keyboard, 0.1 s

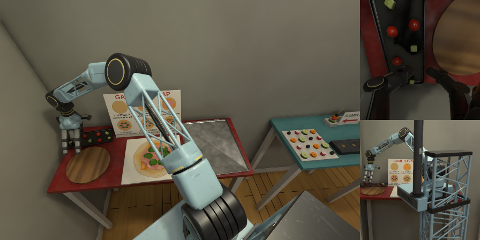R -586 758 618, -7 100 -6, 16 -5 -99, 25, tips 0 -26 176, 30 124 157, 0 23 178, -30 124 157. Base. Camera 839, 0 71 71, 100 0 0

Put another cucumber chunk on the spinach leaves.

> a21 f4 w2
